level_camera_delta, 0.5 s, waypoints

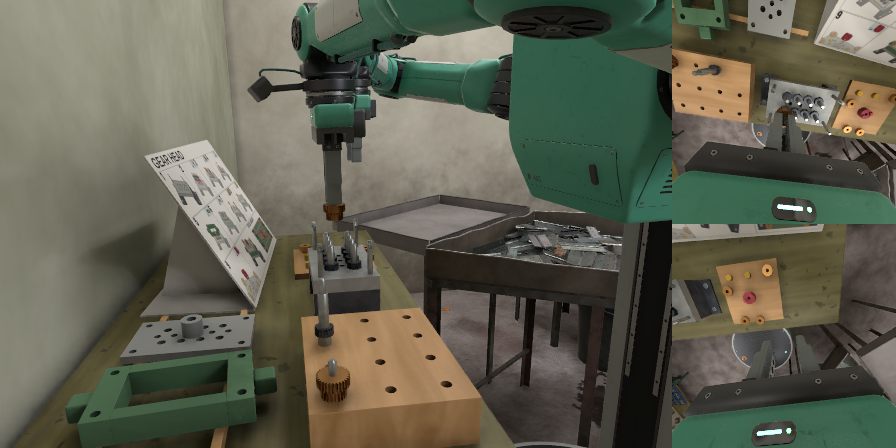R 35 93 964, -1 100 -1, -17 1 99, 36. L -7 113 622, 0 100 0, -11 0 99, 6. Camera 1141, -1 24 97, 100 4 0

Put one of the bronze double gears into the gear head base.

R500500500 L503543566501500500494
